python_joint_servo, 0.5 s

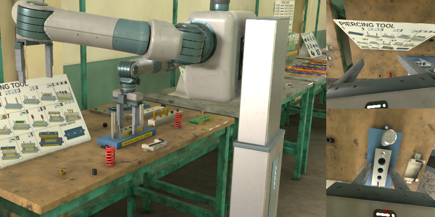R joints 68 28 -89 120 -112 91 11, 462 -72 43, 0 0 -100, -99 16 0, 68. L joints 100 41 -90 92 98 -97 51, 648 258 299, 0 0 -100, 0 -100 0, 128. Torso joints 741. Base. Camera -439 1418 579, 43 -87 -24, -89 -45 3
right.servo_j([1.187, 0.486, -1.558, 2.088, -1.951, 1.591, 0.184])
right.gripper.move(0.068)
left.servo_j([1.747, 0.720, -1.562, 1.604, 1.706, -1.689, 0.895])
left.gripper.move(0.128)
torso.move(0.741)
base.move(0.000, 0.000, 0.000)

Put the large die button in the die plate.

right.servo_j([1.318, 0.503, -1.470, 2.163, -1.771, 1.673, 0.223])
left.servo_j([1.748, 0.719, -1.562, 1.604, 1.707, -1.690, 0.895])
